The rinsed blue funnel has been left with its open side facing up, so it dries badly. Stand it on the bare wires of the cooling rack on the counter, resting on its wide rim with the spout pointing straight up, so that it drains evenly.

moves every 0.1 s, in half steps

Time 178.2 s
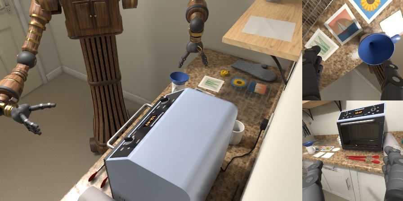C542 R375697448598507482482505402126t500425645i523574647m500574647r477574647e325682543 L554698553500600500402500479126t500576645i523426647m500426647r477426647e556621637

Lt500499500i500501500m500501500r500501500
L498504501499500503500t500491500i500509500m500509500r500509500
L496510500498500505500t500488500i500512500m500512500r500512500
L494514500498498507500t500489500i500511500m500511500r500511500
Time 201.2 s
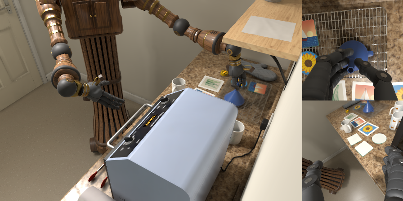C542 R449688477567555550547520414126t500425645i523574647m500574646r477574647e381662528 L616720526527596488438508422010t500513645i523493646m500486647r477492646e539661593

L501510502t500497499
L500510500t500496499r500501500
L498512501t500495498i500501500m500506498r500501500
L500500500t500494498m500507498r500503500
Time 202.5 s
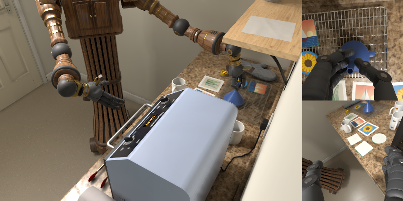C542 R449688477567555550547520414126t500425645i523574647m500574646r477574647e381662528 L616720526527596488438508422009t500513645i523494645m500486647r477492646e539661593

L496468501t500503500i500496500m500497500r500497500
L493460503t500504500i500495500m500496500r500496500
L484454508t500509500i500488501m500492500r500488501
L477450513t500517500i500480502m500485500r500481501
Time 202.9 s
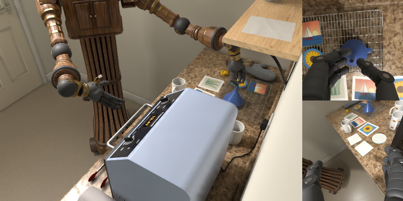C542 R449688477567555550547520414126t500425645i523574647m500574646r477574647e381662528 L613710527527595488438508422023t500519645i523485646m500479647r477484647e540661598

L468448516t500523500i500477502m500478500r500478501
L460450519t500523500i500475501m500479500r500477500
L457460521m500488499
L458470520m500495499r500490499
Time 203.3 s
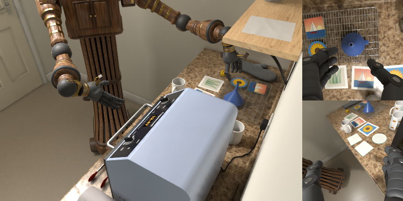C542 R449688477567555550548520414126t500425645i523574647m500574646r477574647e381662528 L605700531528595488438508422066t500542645i523459647m500458647r477460647e543662609

L465480515
L475486512r500498500
L486492508
hold
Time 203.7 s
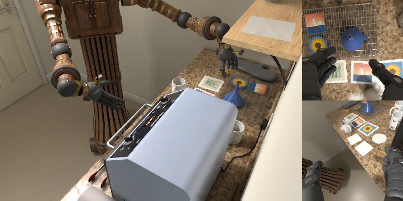C542 R449688477567555550547520414126t500425645i523574647m500574646r477574647e381662528 L600698534527595488438508422069t500545645i523457647m500457647r477457647e545660615

hold
hold
hold
hold
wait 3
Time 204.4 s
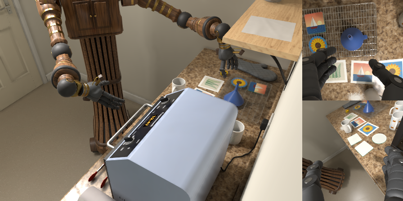C542 R449688477567555550547520414126t500425645i523574647m500574646r477574647e381662528 L600698534527596488438508422069t500545645i523457647m500457647r477457647e545660615

hold
hold
hold
hold
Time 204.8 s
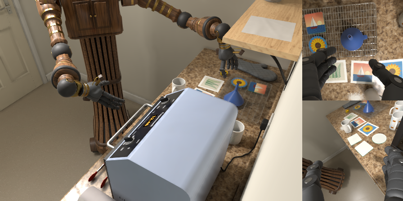C542 R449688477567555550547520414126t500425645i523574647m500574646r477574647e381662528 L600698534527596488438508422069t500545645i523457647m500457647r477457647e545660615

hold
hold
hold
hold
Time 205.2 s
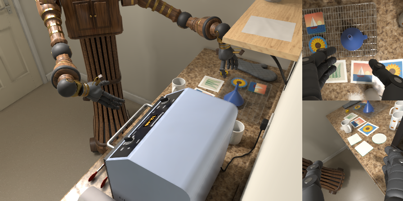C542 R449688477567555550547520414126t500425645i523574647m500574646r477574647e381662528 L600698534527596488438508422069t500545645i523457647m500457647r477457647e545660615

done
